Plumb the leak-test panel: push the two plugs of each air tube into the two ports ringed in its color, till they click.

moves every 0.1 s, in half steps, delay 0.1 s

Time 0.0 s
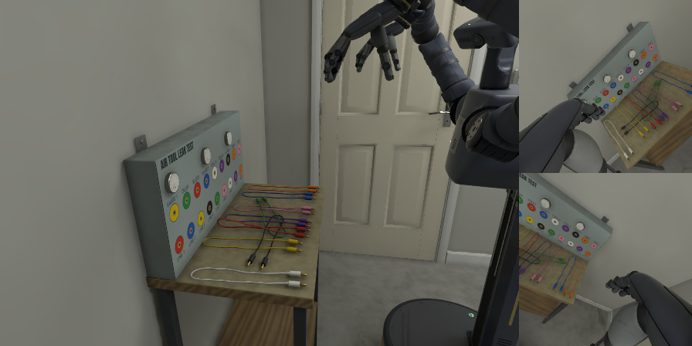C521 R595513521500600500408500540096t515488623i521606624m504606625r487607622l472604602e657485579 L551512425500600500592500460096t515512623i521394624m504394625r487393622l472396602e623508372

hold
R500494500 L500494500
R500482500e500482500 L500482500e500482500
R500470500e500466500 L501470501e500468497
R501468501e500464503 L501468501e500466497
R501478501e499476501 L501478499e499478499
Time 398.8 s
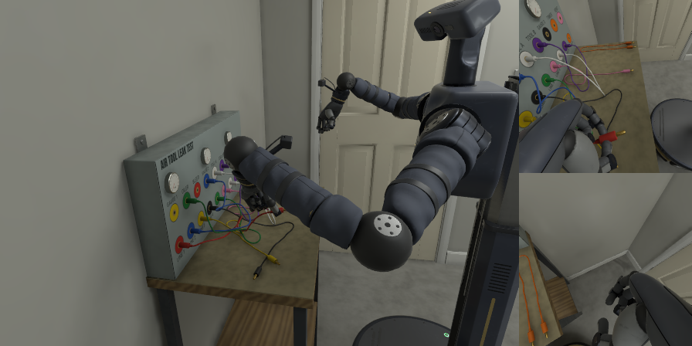C521 R564579576486585450460542582011t517528606i517566608m506543574r490540566l478539560e653561599 L505593429544589491530476408002t518466606i518443608m507455563r490458557l478458551e543570360

L479480519484434487500
L482482519486434486500t501488494i503512493r500499499
L482484519487436485500t501489494i502511493
L480486517488436483500t502488493i503512492
L479490516491436483500t501489494i502511493
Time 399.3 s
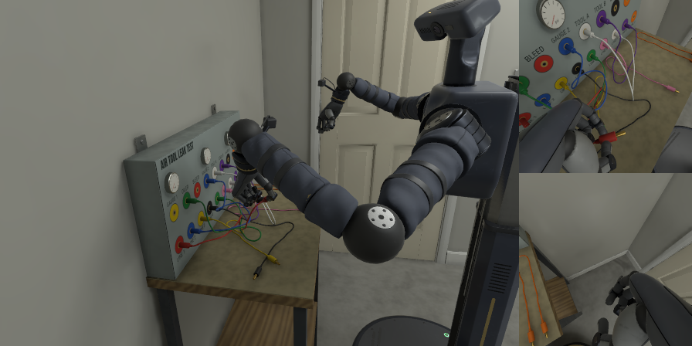C521 R564579576486585450460542582011t517528606i517566608m506543574r490540566l478539560e653561599 L500587435556583510572458445002t518466606i518443608m507455563r490457556l478458551e540568363

L479492519494436483500
L479492519497434480500
L479492516498434479500
L478496514500436480500
L476498516503436480500
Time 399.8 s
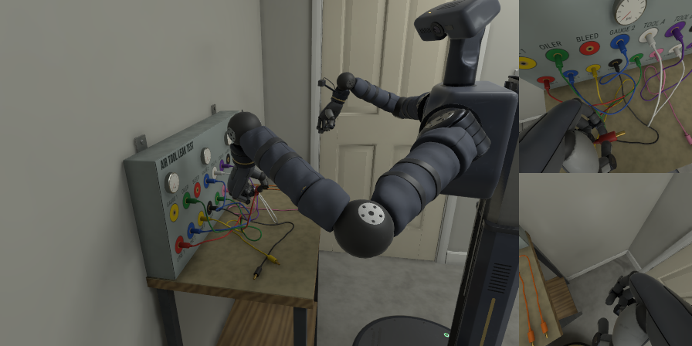C521 R564579576486585450460542582011t517528606i517566608m506543574r490540566l478539560e653561599 L494585441554573541581442496002t518466606i519443607m507455563r490457556l478458551e538568366

L476500516505434480500
L476502516507434482500
L475504514510436484500e503502497
L475506514513436484500
L473508513514434486500
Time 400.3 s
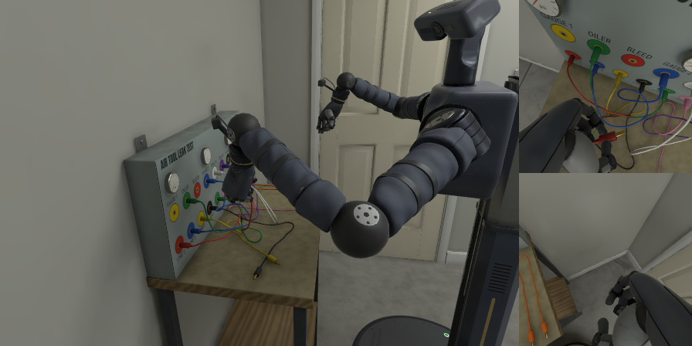C521 R564579576486585450460542582011t517528606i517566608m506543574r490540566l478539560e653561599 L486585446530562573559428536002t518466606i519443607m507455563r490457556l478458551e538569366

L471508516515434487500
L465508516517436488500
L461510517517436488500
L451508519515442493500
L445506519514450497500
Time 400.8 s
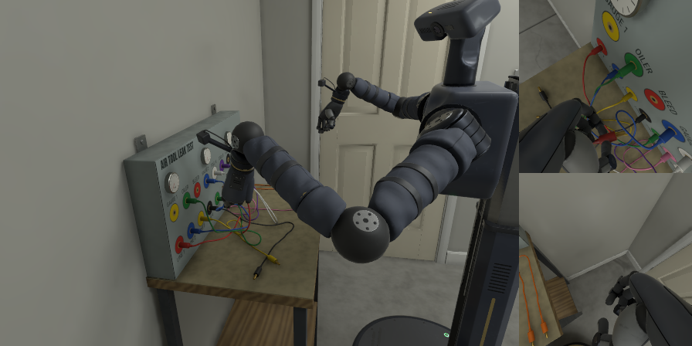C521 R564579576486585450460542582011t517528606i517566608m506543574r490540566l478539560e653561599 L474587451487548587523416550002t518466606i519443607m507455563r490457556l478458551e537574369

L451504516510468498500
L465502510504486499500t502488494i503512493
L482500504t501489495i502511494
hold
hold
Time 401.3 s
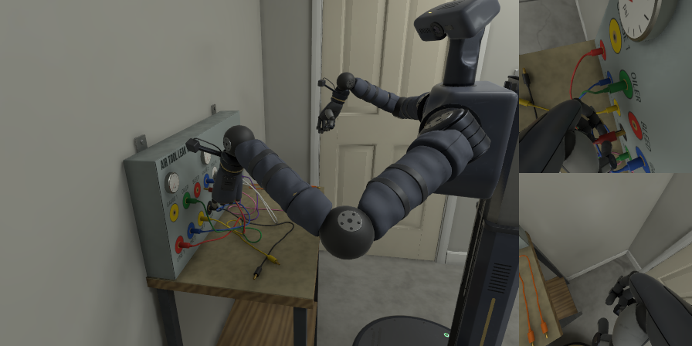C521 R564579576486585450460542582011t517528606i517566608m506543574r490540566l478539560e653561599 L464588454470543585512413548002t518466606i518443607m507455563r490457556l478458551e535576375

hold
hold
L493500502497494489500t502488494i503512493
L489500503495488479500
L489500506496492484500
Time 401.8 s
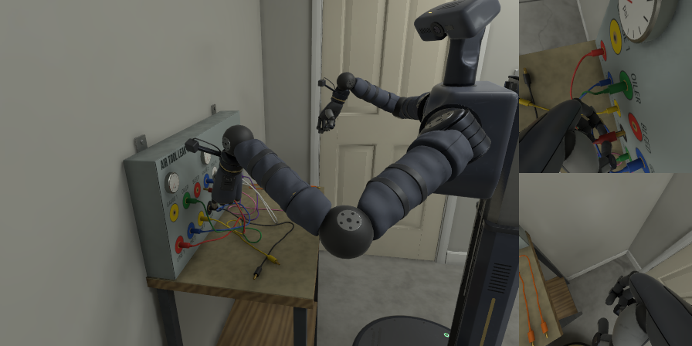C521 R564579576486585450460542582011t517528606i517566608m506543574r490540566l478539560e653561599 L463588454470546584506413550002t518466606i518443608m507455563r490457556l478458551e532575378

L489500503
L490500502
L494500500
L497500500
hold
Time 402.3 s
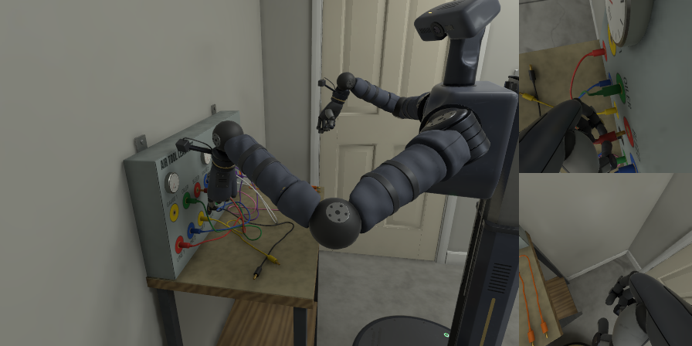C521 R564579576486585450460542582011t517528606i517566608m506543574r490540566l478539560e653561599 L461588455470549582500414551002t518466606i519443608m507455563r490457556l478458551e531574381

hold
hold
L499500501501500501500
L496500501503502503500
L496500501
L494500500
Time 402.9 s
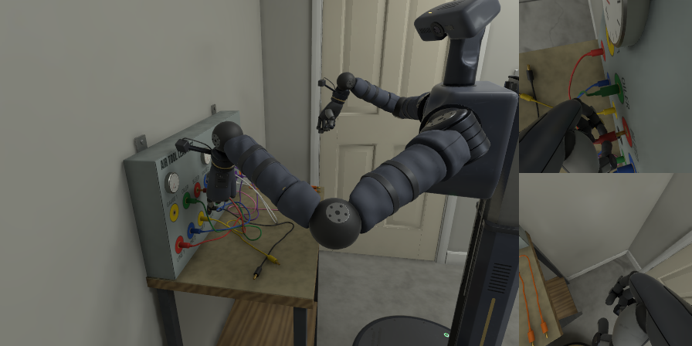C521 R564579576486585450460542582011t517528606i517566608m506543574r490540566l478539560e653561599 L460588455470547583502413550002t518466606i519443608m507455563r490457556l478458551e531574381

L493498502
L493500502
L493500502
L493498502t501485492i503515490
Lt502482490i504517488
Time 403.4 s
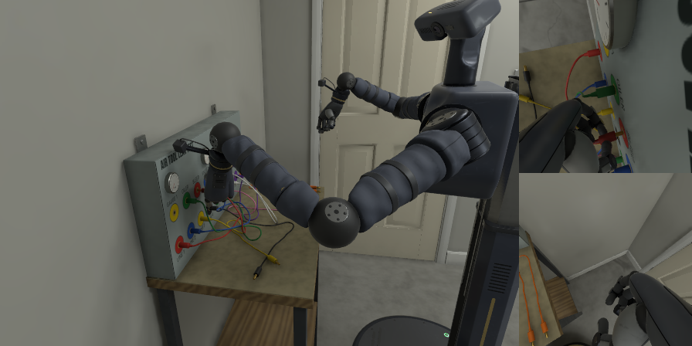C521 R565579576486585450460542582011t517528606i517566608m506543574r490540566l478539560e653561599 L459588455471547583502413550002t518466606i519443607m507455563r490457556l478458551e530574382

Lt503480488i505519486
Lt504478486i505521484
Lt504475484i506523482
Lt504474483i506524481
L493498496
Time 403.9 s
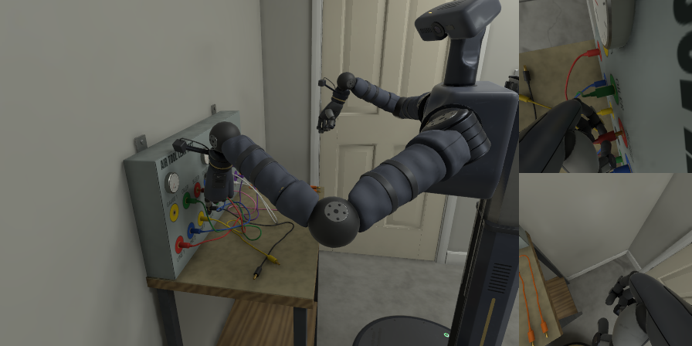C521 R565579576486585450460542582011t517528606i517566608m506543574r490540566l478539560e653561599 L459588456471547583502413550001t518465605i519443607m507455563r490457556l478458551e530574382

L489494492499496501500t504475483
L487494493499484501500
L487494496497472500500
L487494499497470503500t505473481i506525481
L484492499497474506500
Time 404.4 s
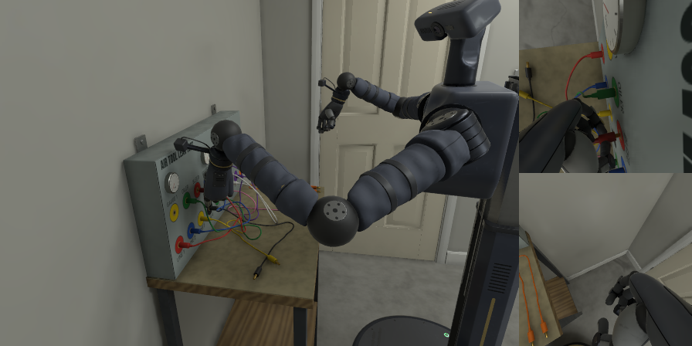C521 R565579576486585450460542582011t517528606i517566608m506543574r490540566l478539560e653561599 L457587455460549578495414552001t516464606i519443607m507455563r490457556l478458551e530574383

L479492499e492490509
L476492502500496500500t507473480i507527479
L477492503501502499500
L477492503501502499500
L475494503
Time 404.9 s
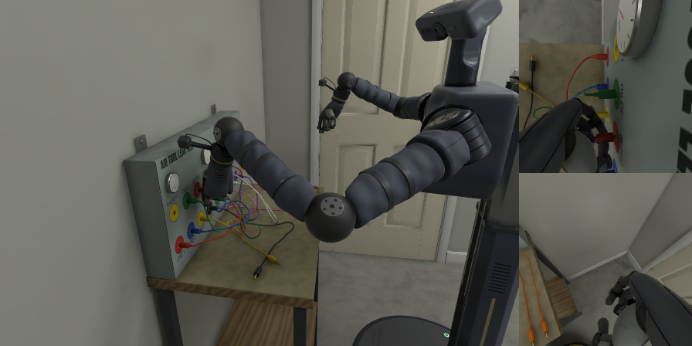C521 R565579576486585450460542582011t517528606i517566608m506543574r490540566l478539560e653561599 L455586455455550574492415552000t513462605i518441608m507455563r490457556l478458551e528573385

L472496503
L473496505500500503500
R496502501 L477496503
R496502501
hold
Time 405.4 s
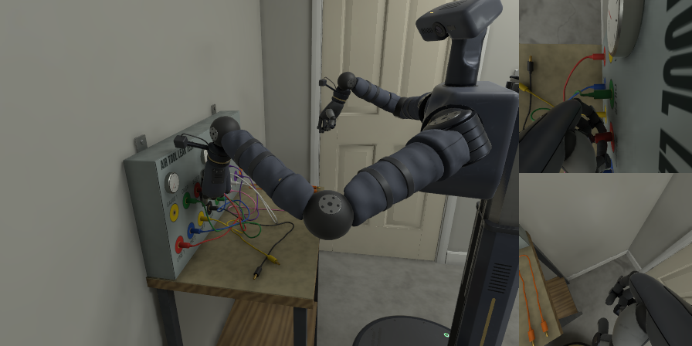C521 R565579576486585450460542582011t517528606i517566608m506543574r490540566l478539560e653561599 L454586455455550574492415552000t512462605i518440608m507455563r490457556l478458551e528573386

hold
L486496500t508478485i506527482m500500501r499500501
L494498500t507490493i503515491m500501505r500501504l501501503
L499498501t505504500i500500498m499499507r500502508l501503505
L501498499500500500500t504509502i499494500m499501509r500502505l500502504
L506492491500502500500t504510502i498493500m500502506r500501504
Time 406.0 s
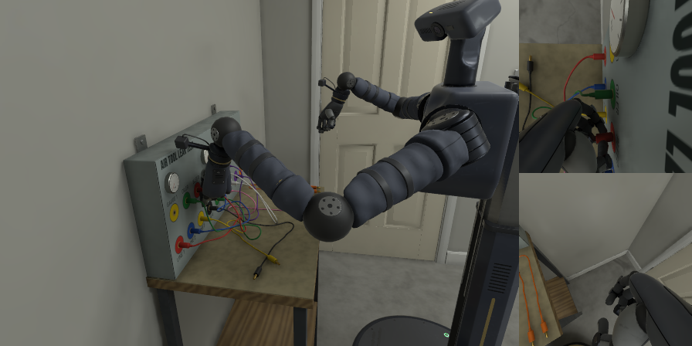C521 R564579576486585450460542582011t517528606i517566608m506543574r490540566l478539560e653561599 L454586455455549574492415552002t515464605i519440607m506455568r490459561l479460555e528573385

L515488481499506499500t502508502i499494500m500501505r500500504l500500502
L532482464496520499500t501503500i500497500m500500503r500500504
L546476453492536500500i500500501r500500503
L550478454486552500500t500499500i500501500l501500502
L550484463484562502500
